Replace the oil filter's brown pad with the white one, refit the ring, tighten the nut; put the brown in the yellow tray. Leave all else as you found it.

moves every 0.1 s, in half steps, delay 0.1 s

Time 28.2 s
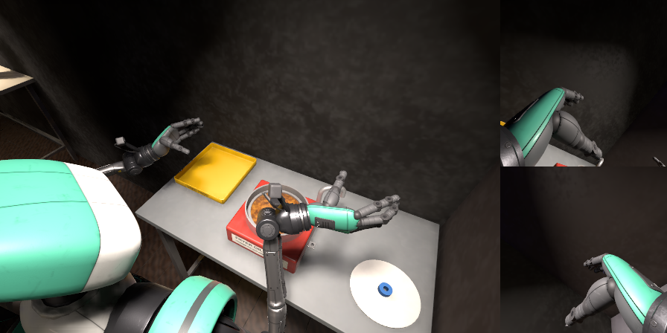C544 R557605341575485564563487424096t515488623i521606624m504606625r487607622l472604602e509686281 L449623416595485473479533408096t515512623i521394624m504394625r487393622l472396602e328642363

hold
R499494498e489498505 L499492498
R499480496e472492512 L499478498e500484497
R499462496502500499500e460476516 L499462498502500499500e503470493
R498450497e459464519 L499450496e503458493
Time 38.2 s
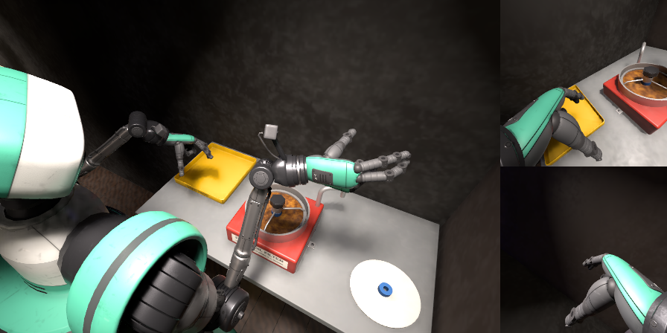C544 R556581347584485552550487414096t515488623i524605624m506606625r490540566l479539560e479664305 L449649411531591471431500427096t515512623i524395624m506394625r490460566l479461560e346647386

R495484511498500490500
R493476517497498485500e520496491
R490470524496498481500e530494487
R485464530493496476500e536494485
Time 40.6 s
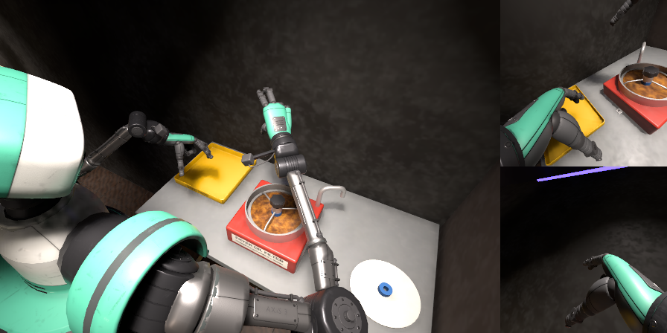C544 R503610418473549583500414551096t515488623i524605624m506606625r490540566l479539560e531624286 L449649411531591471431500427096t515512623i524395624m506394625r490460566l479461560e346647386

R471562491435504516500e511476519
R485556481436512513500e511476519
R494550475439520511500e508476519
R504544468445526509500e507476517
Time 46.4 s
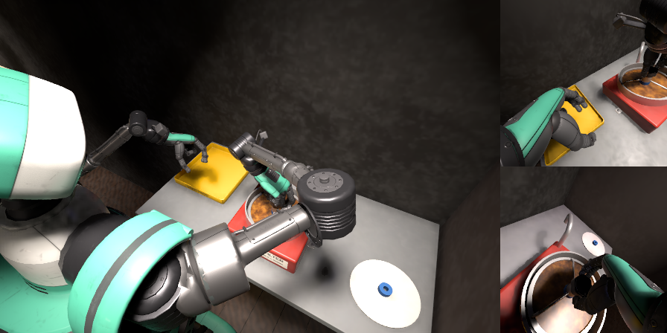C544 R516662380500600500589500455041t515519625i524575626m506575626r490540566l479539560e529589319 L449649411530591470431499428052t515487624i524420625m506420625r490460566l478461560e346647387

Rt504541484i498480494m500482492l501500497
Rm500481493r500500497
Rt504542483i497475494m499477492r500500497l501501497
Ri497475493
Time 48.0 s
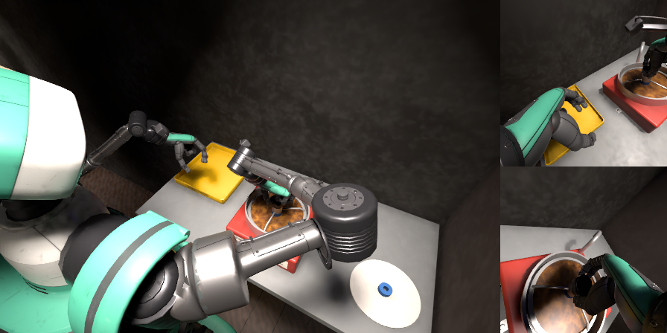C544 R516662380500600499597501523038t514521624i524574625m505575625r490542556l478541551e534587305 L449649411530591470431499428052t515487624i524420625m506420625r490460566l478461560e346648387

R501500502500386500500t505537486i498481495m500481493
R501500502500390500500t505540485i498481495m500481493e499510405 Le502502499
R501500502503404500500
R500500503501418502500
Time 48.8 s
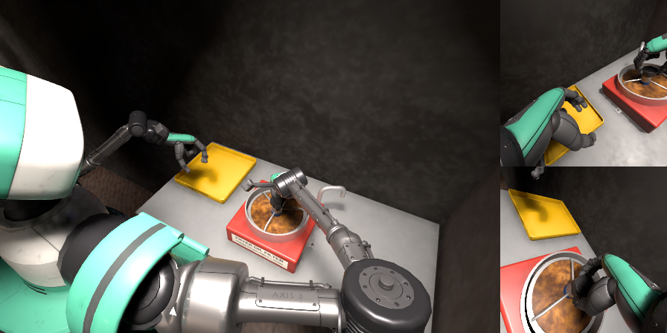C544 R516662379500600500494500600038t515520624i524572625m506574625r490543556l478542551e536589277 L449649411530591470431500428052t515487624i524420625m506420625r490460566l478461560e346647386

hold
R500500503498472501500
R500500500498442501500
R500500497500432503500
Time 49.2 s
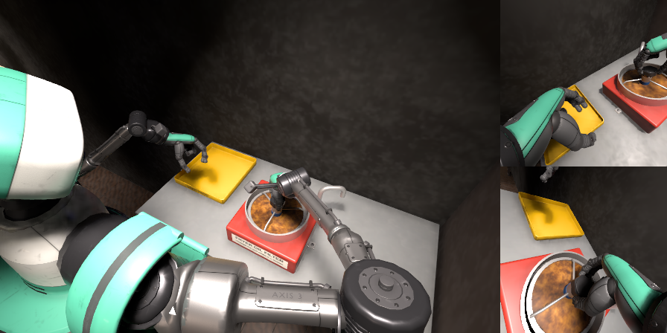C544 R516662379501600500485500599038t515520624i524572625m506573625r490543556l478542551e536589277 L449649411530591470431500428052t515487624i524420625m506420625r490460566l478461560e346647386

R500500497500426503500
R499500498498418501500
R498500501498412501500
R500500500498400504500e502504579 L500500500
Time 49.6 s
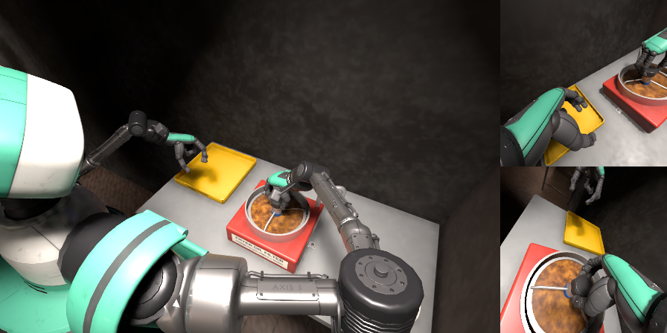C544 R516662379501600500429501571038t516520624i524573625m506574625r490543556l478542551e537591286 L449649411530591470431500428052t515487624i524420625m506420625r490460566l478461560e346647386

R500500500497388502500
R500500503498382501500e488504611
R500500503498380501500
R498500501496380501500e469500609
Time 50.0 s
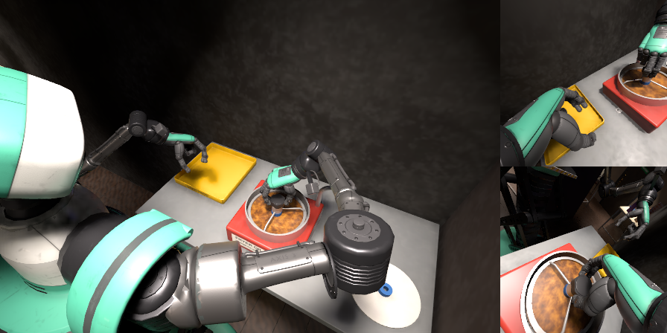C544 R517662379501600501400501507038t517520624i524573625m506574625r490543556l478542551e536592301 L449649411530591470431499428052t515487624i524420625m506420625r490460566l478461560e346647386

R497500502496380501500t501539485
R498498504497380500500e464496584
R497498502497382500500
R495498503498382497500e471484549
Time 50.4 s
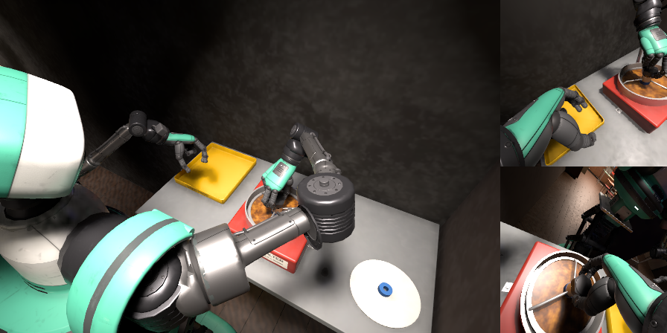C544 R517662379499600501433501426038t516521624i524574625m506574625r490543556l478542551e528592321 L449649411530591470431499428052t515487624i524420625m506420625r490460566l478461560e346647387

R495498503498386497500t501532489i498484496m500485495
R495498503497426500500t500513498i499494499m500494499
R496498501497472500500t500499500i500501500m500500501
Rt500499500i500501500m500501500
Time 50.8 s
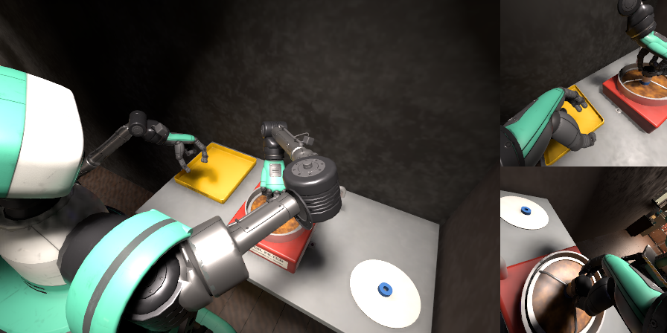C544 R517662380499600501501501400039t516520624i524574625m506575625r490543556l478542551e524589328 L449649411530591470431499428052t515487624i524420625m506420625r490460566l478461560e346647386

R496500501499502498500t500499500i500501500m500501500
R497500502500518500500t500498500i500502500m500502499
R497500500500540500500t500495500i500504500m500504500r500499501l500500501e502504499
R500500497500570500500t499492500i500508500m500508500r500498504l500498504
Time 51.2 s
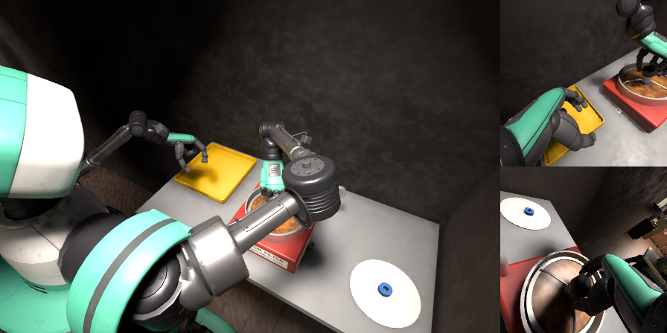C544 R516662380500600500498500400044t516518624i524577625m506577626r490543556l478542551e524589328 L449649411530591470431499428052t515487624i524420625m506420625r490460566l478461560e346647386

R500498497500594500500t499495500i500506500m500506500l500499503
R500500497500606503500i500502500m501502500r500498506l501498505e523512460
R502500496501610502500i500498500m501498500r500500504l501500502
R500498497500612500500r500500504e532500427
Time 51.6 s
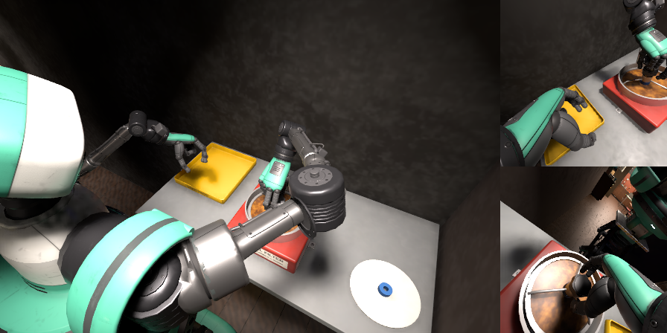C544 R516662380500600500439500421057t515512624i524583625m506584625r490541560l478540554e527592323 L449649411530591470431499428052t515487624i524420625m506420625r490460566l478461560e346647386

R498498497501610502500t500501500r500500503l500500502
R498498497501610502500
R499498496501610502500r500500502e523496401
R499498498501612502500l500500502
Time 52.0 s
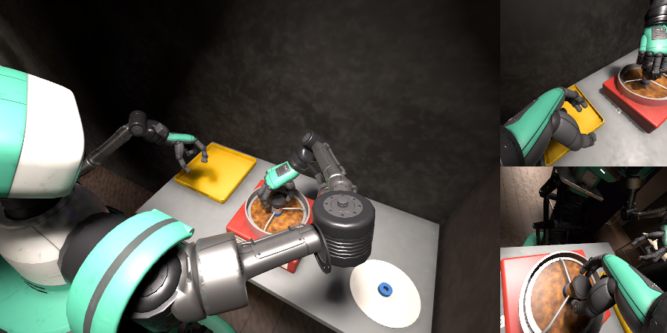C544 R516662379501600499400501492055t515512624i524581625m507581625r490541565l478540557e534592306 L449649411530591470431499428052t515487624i524420625m506420625r490460566l478461560e346647386

R496500498503610500500r500500501
R498500497503602500500e501492411
R499498498502594499500
R497498500502586499500l501499501
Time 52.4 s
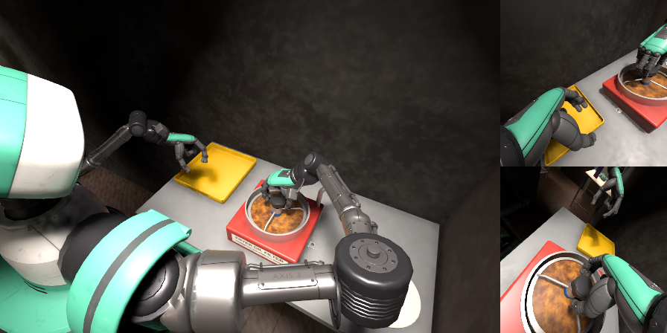C544 R516662379500600499432501573054t515512624i524581625m507581625r490541566l478540559e537590282 L449649411530591470431499428052t515487624i524420625m506420625r490460566l478461560e346647386

R496500501503578500500
R496500501503572500500
R497500500500572500500
R498498501500574500500
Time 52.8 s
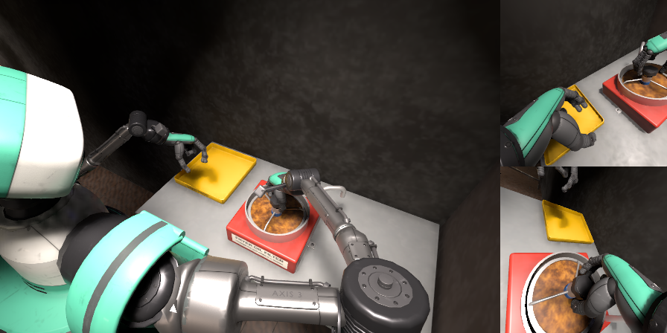C544 R516662379500600500476500597054t515512624i524581625m507581625r490541566l479539560e536589277 L449649411530591470431499428052t515487624i524420625m506420625r490460566l478461560e346647386

R500498503502574499500
R500500503502578499500
R500500503500592500500e506490557
R500498503499602498500
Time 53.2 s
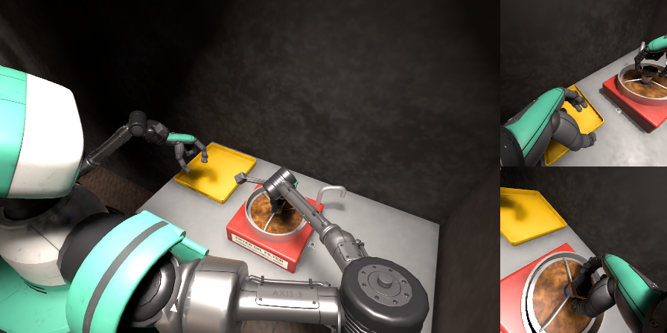C544 R515662379499600500532500595054t515512624i524581625m507581625r490541566l479539560e537590279 L449649411530591470431499428052t515487624i524420625m506420625r490460566l478461560e346647386

R500498503499608498500
R500500503499610498500e491488616
R501500502499612498500
R500500500497612500500e475502608
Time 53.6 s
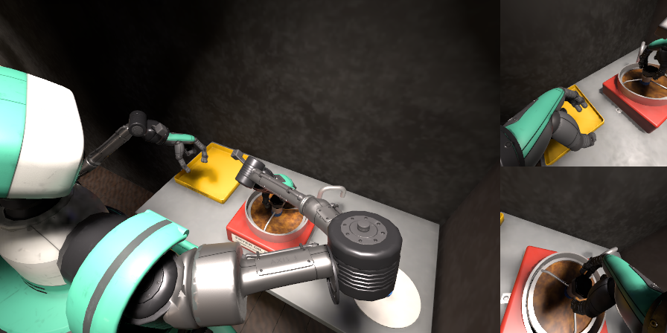C544 R516662380499600501590501544054t515512624i524581625m507581625r490541566l479539560e536587298 L449649411530591470431499428052t515487624i524420625m506420625r490460566l478461560e346647387

R499500498497610500500
R497498500497598500500t500504500i500496500m500496500
R496502498497564502500t500509500i500490500m500490500
R499500498498532501500t500512500i500488500m500488500
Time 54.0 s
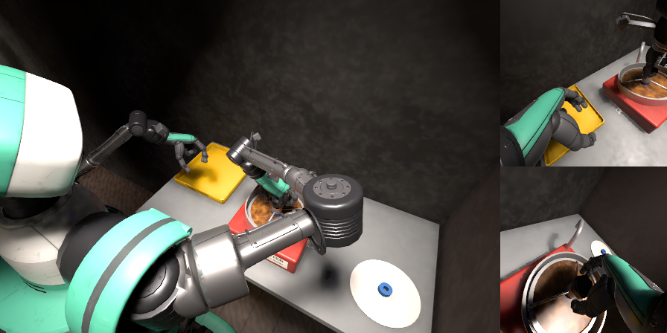C544 R516662380500600501594500467053t515513624i524581625m507581625r490541566l479539560e530590317 L449649411530591470431499428052t515487624i524420625m506420625r490460566l478461560e346647386

Rt500504500i499498500m500498499l500500499
R497500500498500501500t501516497i498494499m499493497r500500498l500500498
R496500501498492501500t503533489i498486496m499485494r500500497l501500497
R497500500498476501500t504540484i498480494m499480492e505490489
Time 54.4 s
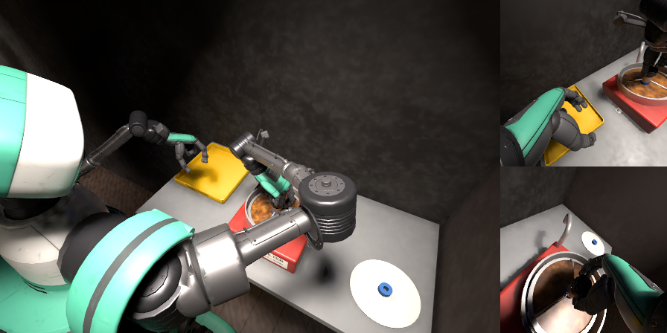C544 R516662380500600500589500454041t515520624i524576626m506576625r490541565l479539559e529591319 L449649411530591470431499428052t515487624i524420625m506420625r490460566l478461560e346647386

R499498498500436500500t504537485r500500497l501501497
R499498498500400500500t503540483i497475493m500475491r500500497e523478432
R499498498500386500500m500476492l500500498
R498498497500386500500i497477494r500500497l500500498
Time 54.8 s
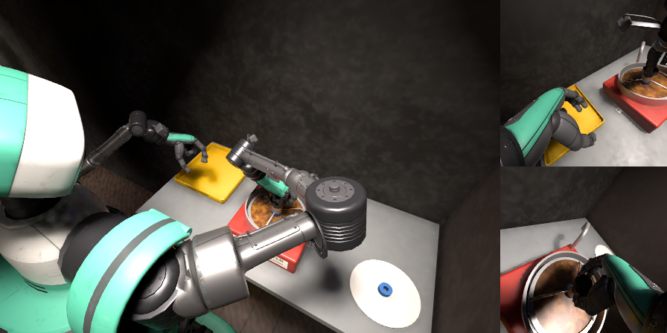C544 R516662380499600500600501507038t516522624i525574625m506576625r490540561l479540555e534587306 L449649411530591470431499428052t515487624i524420625m506420625r490460566l478461560e346647386

R498498497500386500500t503540484i497478494l500500498e517504388
R500498497500386500500t503538485i497479495m500478493r500501497l500501498
R500500497502390499500t502536486i497481495m500479493l500501498e501512397
R500500497502398499500t502535488i497482496m500480494r500501498
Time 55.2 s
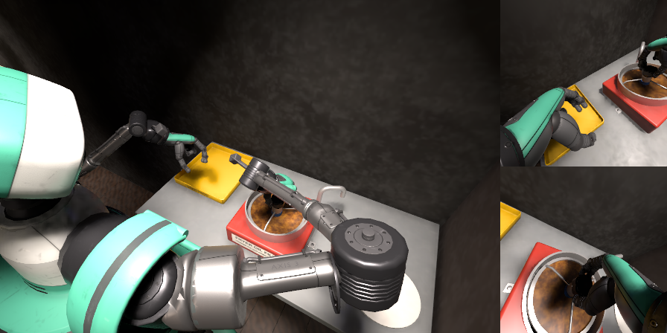C544 R515662379500600499560501580038t516522624i525573625m506575625r490541558l479540553e537589284 L449649411530591470431499428052t515487624i524420625m506420625r490460566l478461560e346647386

R500500497501410502500t502533489i497483496m500481494
R502500499500422503500t502531489i497484496m500482494r499501498l500501499
R502500499501426502500t502530491m500482495
R502500499501428502500t502529491i497485497m500483495
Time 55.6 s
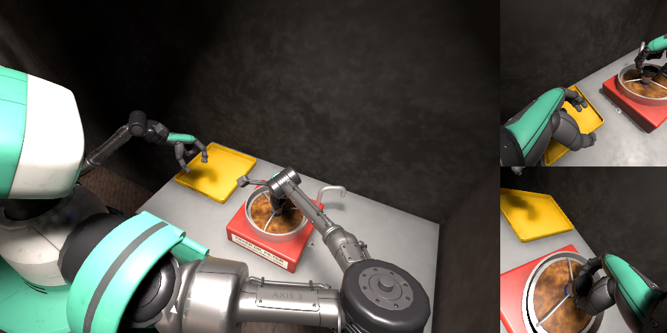C544 R515662379500600499506501600038t515521624i525573625m506575625r490541557l479541552e536590276 L449649411530591470431499428052t515487624i524420625m506420625r490460566l478461560e346647386

R503500500500430500500t502531490i498484496m500482495r500501499
R503500500500430500500
R501500502500424500500t502533489i498484496
R501500502500414500500
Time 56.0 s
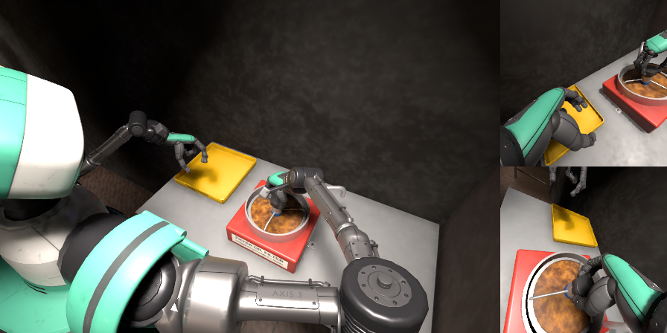C544 R516662379500600500449500586038t515521624i525573625m505575625r490543556l478542551e537591281 L449649411530591470431500428052t515487624i524420625m506420625r490460566l478461560e346647386

R501500502500404500500e504502575
R501500502498394501500
R501500504498388501500
R501500504498384501500e484508609
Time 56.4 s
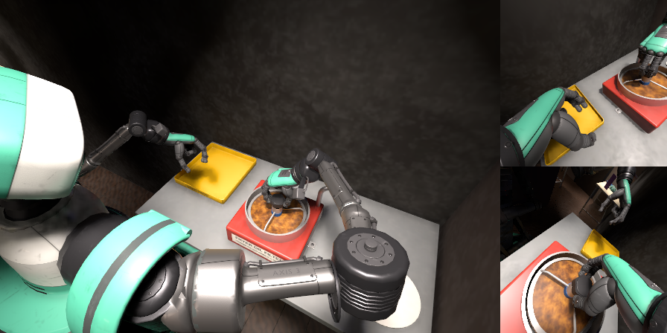C544 R517662379500600500404500529038t516521624i525573625m505575625r490543556l478542551e536592298 L449649411530591471431500428052t515487624i524420625m506420625r490460566l478461560e346647386

R498500504500382500500
R498500504499382498500e469498602
R496500505498384497500
R496500505498384497500e465492578
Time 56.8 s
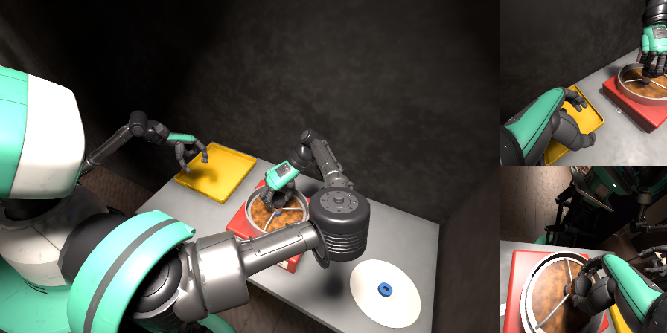C544 R517662379499600501411500455038t517520624i525573625m505574625r490543556l478542551e532592314 L450649411530591470431499428052t515487624i524420625m506420625r490460566l478461560e346647386

R495498503497382500500t499532489
R495498503498382497500e473482546
R495500503498392497500
R495498503498432497500
